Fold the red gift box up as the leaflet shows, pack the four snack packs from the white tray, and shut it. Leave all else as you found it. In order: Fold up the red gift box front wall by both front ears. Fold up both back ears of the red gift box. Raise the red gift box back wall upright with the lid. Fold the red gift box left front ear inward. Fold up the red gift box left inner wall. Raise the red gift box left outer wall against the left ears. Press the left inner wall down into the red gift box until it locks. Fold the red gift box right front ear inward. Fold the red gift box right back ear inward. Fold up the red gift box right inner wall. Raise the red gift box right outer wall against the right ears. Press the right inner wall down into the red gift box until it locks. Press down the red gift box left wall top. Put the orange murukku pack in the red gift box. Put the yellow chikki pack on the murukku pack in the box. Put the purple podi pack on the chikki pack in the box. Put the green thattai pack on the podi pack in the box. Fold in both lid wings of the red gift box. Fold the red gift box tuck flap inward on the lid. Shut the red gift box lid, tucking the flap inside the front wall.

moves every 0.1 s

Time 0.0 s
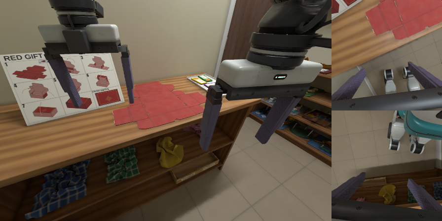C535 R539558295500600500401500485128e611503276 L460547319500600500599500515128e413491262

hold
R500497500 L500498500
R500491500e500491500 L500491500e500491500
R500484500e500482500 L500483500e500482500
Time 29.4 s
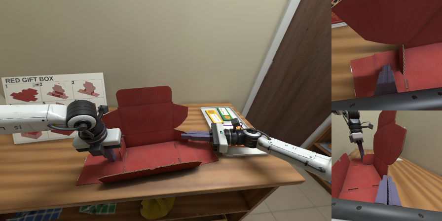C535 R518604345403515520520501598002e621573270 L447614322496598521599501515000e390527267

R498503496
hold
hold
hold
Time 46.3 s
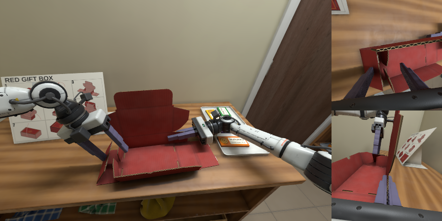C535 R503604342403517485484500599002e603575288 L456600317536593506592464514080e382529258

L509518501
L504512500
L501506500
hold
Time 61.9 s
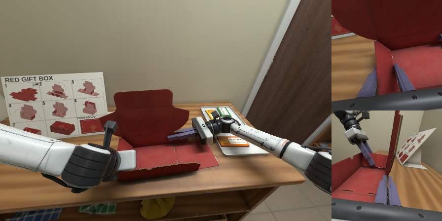C535 R503604342403516485485500599002e603576287 L462610317493582557599500513045e401518272

L497510500500501500460
L497506500500500500461
L502504500499501499500
L503504500
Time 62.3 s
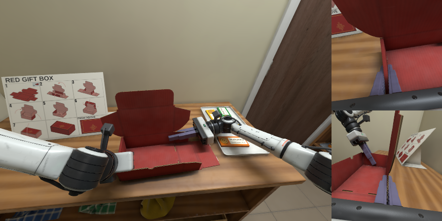C535 R504604342402516485485500599002e603576287 L459611318491581558599500515009e400519272

L502504500
L500504500
L499503500
L499503500
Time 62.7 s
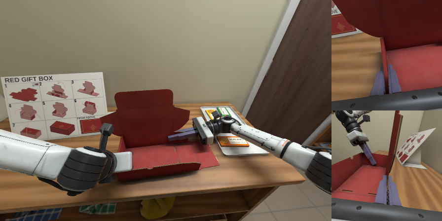C535 R503604342402516485485500599002e603576287 L458610318491581558599500514009e399519272

hold
hold
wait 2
L500503499499502499509
L499503499
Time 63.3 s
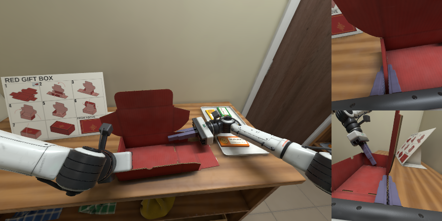C535 R503604342402516485485500599002e603576287 L458610317492581558599500514009e398519271

hold
L500504499
L500504499499501500509
L500505499
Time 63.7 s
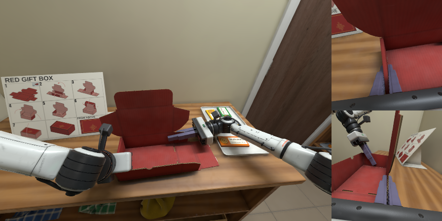C535 R503604342402516485485500599002e603576287 L458611317492581557599500513010e398519271

hold
hold
hold
R500500501500500500500 L500503500
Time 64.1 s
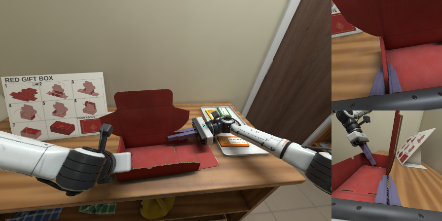C535 R503604342402516485485500599002e603576287 L458611317492582557599500513010e398520271

hold
hold
hold
R500500500500500500522 L500503500500501499490
hold
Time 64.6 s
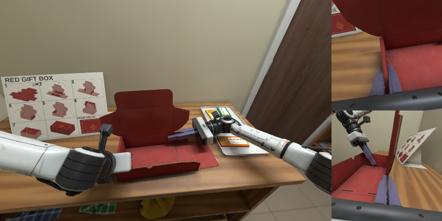C535 R503604342402516485485501599002e603576287 L458611317492582557599500513010e398520271

hold
hold
hold
hold
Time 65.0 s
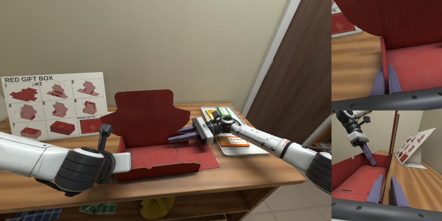C535 R503604341402516485485501599024e603576287 L458611317493581558599500513009e398520271

hold
L500503500499500500500
R503501501500500499500
R513500503501500496500
R526499505502500489500
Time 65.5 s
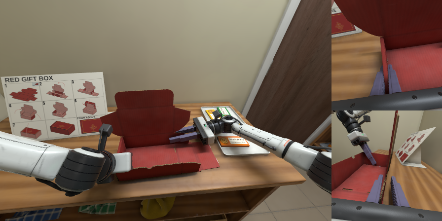C535 R505604342403519486485500599024e605574287 L458611317493581557599500513009e398520271

R538497506503499478500
R548495507504499469500
R553495507505500465500
R548495500508497469475
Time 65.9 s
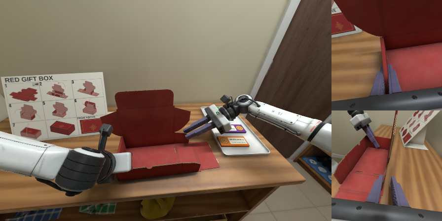C535 R525602345419557488485500599024e613557286 L458611317493581558599500513009e398520271

R531492481516487481500
R517491464522478491500
R512493458524475495500e524487474
R510497457523474495500e522490473
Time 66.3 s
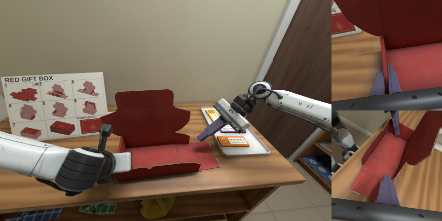C535 R535599335434575490463479591000e623549278 L458611317493581558599500513009e398520271

R509502456522473495500e519495473
R507506456521472496500
R502509457520471496500
R495511459518471495500
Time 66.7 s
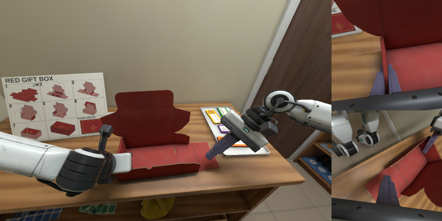C535 R539601313445583492426455551000e630548267 L458612317493581558599500513009e398520271

R486513465518471494500
R477516472517470494500
R469518480516470495500
R470515490513475496500e480505531
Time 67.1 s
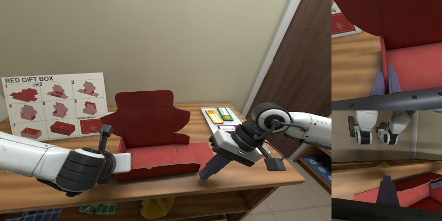C535 R530608300455589493411455500000e627550272 L458612317493581557599500513009e398520271

R483508500507487498500e486500520
R497502511e493501508
R505500524500500500500
R504500532499500500500
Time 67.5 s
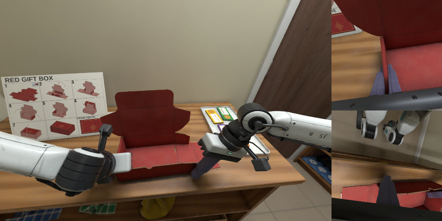C535 R526610305458590494410457487000e623550278 L458611317493582557599500513009e398520271

R495500533498499500500
R484500530498499500500
R474500524499500499500
R468500516499500498500 L500503499
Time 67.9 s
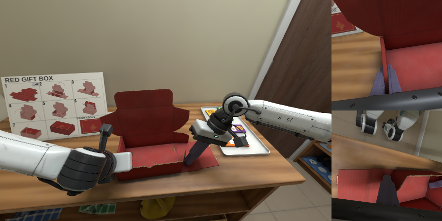C535 R520610317458590490411457487000e613552287 L458611317492582557599500514009e398520271

R469500506499500496500
R473500498500500495500
R477500491500500496500e478494515
R481500486500500497500
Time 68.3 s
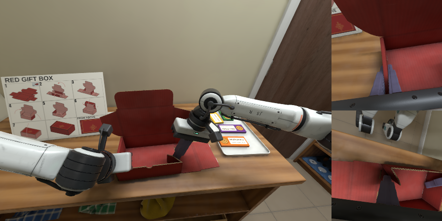C535 R509610318464593489408463487000e601551296 L458611317492582557599500513009e398520271

R486500484500500498500
R493500490
R505500506500500502500
R516500517500500504500
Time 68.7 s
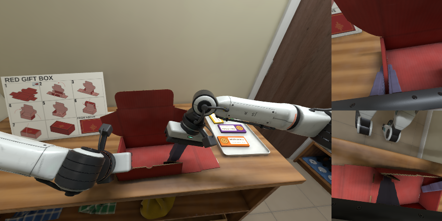C535 R505609314466593489408464487000e600550298 L458611317493582557599500512009e398520271

R523501517500500504500
R526501510501501504500
R528501502501501504500
R530500504502501505500
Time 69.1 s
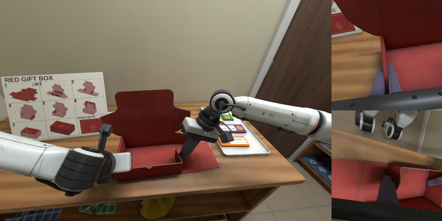C535 R516609319460591490410459487000e610552290 L458611317493581558599500513009e398520271

R532499519505503507500
R532499533507505510500
R529500541507505511500
R522500544506504510500
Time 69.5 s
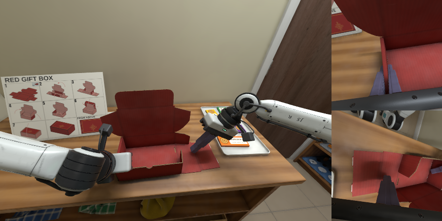C535 R530609331447585501416447488000e621553280 L458611317493581558599500513009e398520271

R512500546505504509500
R501500546505504508500e490506510
R489501545504504507500e483506517
R477501534503503506500e481506518
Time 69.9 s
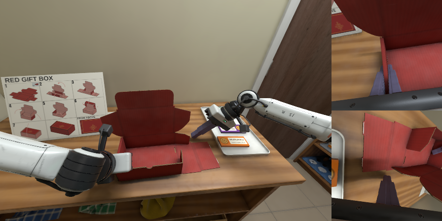C535 R531609351436577509423437489000e617556284 L458611317493582557599500513009e398520271

R464501507502502503500
R467501484
R488501473502501498500
R505501469502502496500
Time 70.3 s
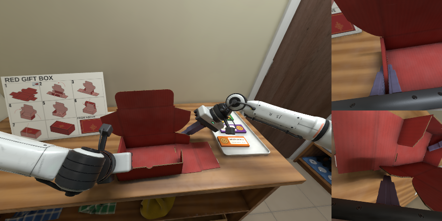C535 R520609348436575512424437489000e615557285 L459611317493582558599500513009e398520271

R504500466503502495500
R493500467503501493500
R481500471503501493500
R472500478503501493500
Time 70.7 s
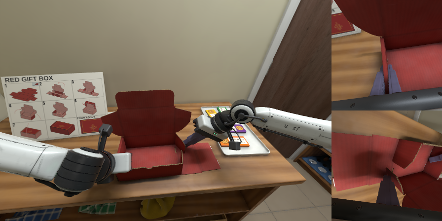C535 R518609334443580519418445488000e619554281 L459611317494581558599500511009e397520270

R470501486502501492500
R471500496503501492500
R473500503503501493500
R478500509502501494500
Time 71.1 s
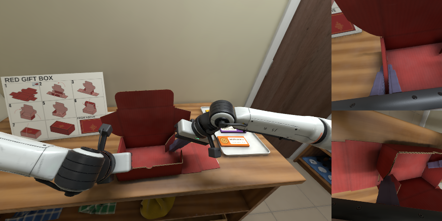C535 R505609331454585524411455487000e608554292 L458611317493582557599500513009e398520271

R483500512501500496500
hold
R507500495499500502500
R519500488498500505500
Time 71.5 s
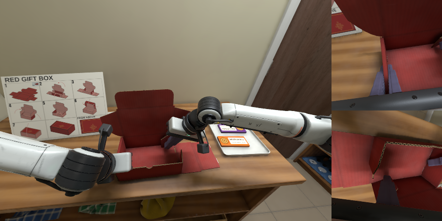C535 R503609333456587524410458487000e604553294 L458611317493582557599500513009e398520271

R525501491498499507500e532499476
R527501498497498508500
R529500505496498508500
R529500508496499504540
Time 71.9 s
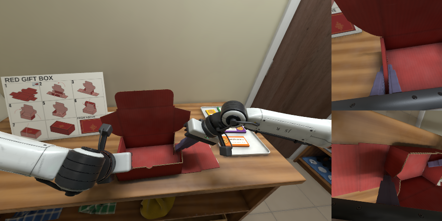C535 R514609332446582519416447488000e617553284 L458611317493582557599500513009e398520271

R526499503496498495540
R524499498495498487540
R524498497494498484540
R525497497494498484540
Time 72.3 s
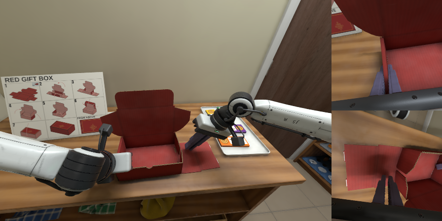C535 R526609332458590512410459489019e618550284 L458611317493581558599500513009e398520271

R525497497495497484540
R524497496495497484540
R523499496495498484500
R522502497495498485500
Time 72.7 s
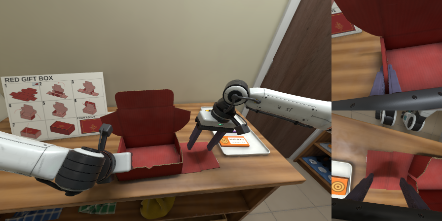C535 R536607330480598504403481487080e613546288 L458611317493582558599500513009e398520271

R519508498496498488500
R514510499497499491500
R507506499
hold
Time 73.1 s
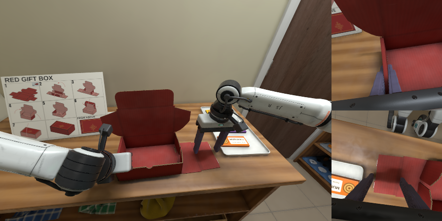C535 R543610330493600499401493486080e611546290 L458611317493582557599500513009e398520271

hold
R500507498
R501512495500501499500
R500511496
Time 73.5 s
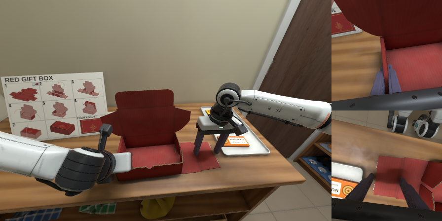C535 R543613329494600499401494487080e611547290 L458611317493582557599500513009e398520271

R498507499
R492505499
R487504498
R487501498500500502500e495497504
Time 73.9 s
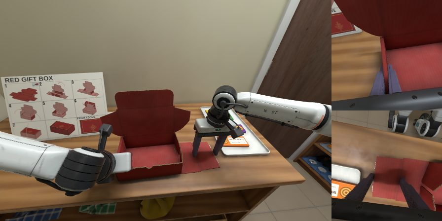C535 R541614328496600499401496487081e609547292 L458611317493581557599500513009e398520271

R492498499
R494493499
R494488499
R492481499
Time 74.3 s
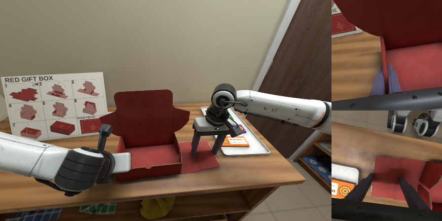C535 R540612328496600500401496488081e609545292 L458611317492582557599501513009e398520271

R489476499
R487475498499499503500
R486479498
R486486499500500501500
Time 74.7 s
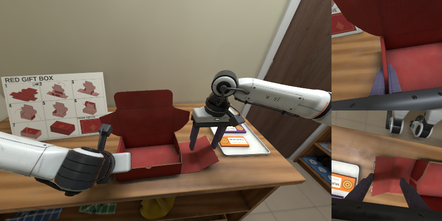C535 R537602327494600499401494487080e607542294 L458611317492582557599500513009e398520271

R486493498500500500500
R487498498500500499500
R487501499
R484499498499500504500
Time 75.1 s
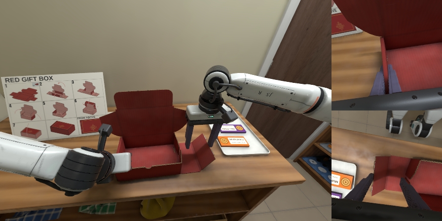C535 R533599327498600500401498488081e602540297 L458611317492582557599500513009e398520271

R481497498499499510500
R479497497498499515500
R478499497497500518500
R475504497497500518500
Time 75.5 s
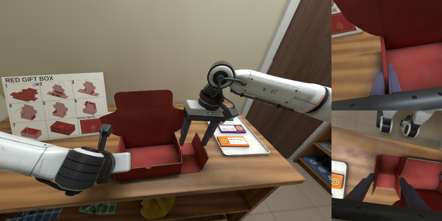C535 R525595326482598498402482488080e604541296 L458611317492582557599500513009e398520271

R473510497497500518500
R474519497498500514500
R479527498499500508500
R483525499
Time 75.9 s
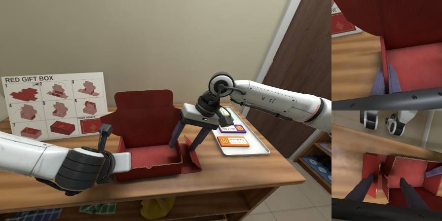C535 R515600325465594495407465489080e605547295 L458611317492582557599500513009e398520271

R489517499500500503500
R495511499
R498506500
R500502500
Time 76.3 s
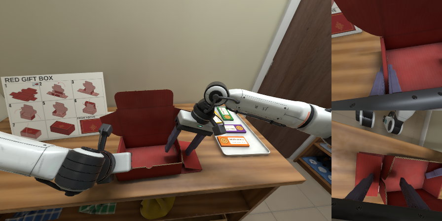C535 R512605324463593495408463489079e604550295 L458611317493582557599500513009e398520271

R500498500500500500524
R501488500e500490501
R502478500500500500540
R508474501500500497540
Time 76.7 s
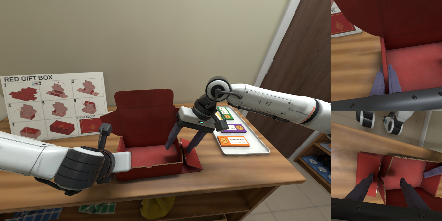C535 R512600324463593496408463488081e605546295 L458611317493582557599500513009e398519271

R516479503500500495540
R524498504501500493525
R528518503501500492500
R514535502501500492500
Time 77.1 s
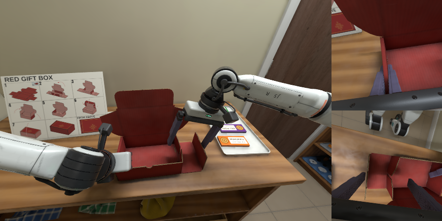C535 R522598325473596497405472488128e607544294 L458611317493582557599500513009e398519271

R497541500501499493500
R492527499500499495500
R497509500
hold
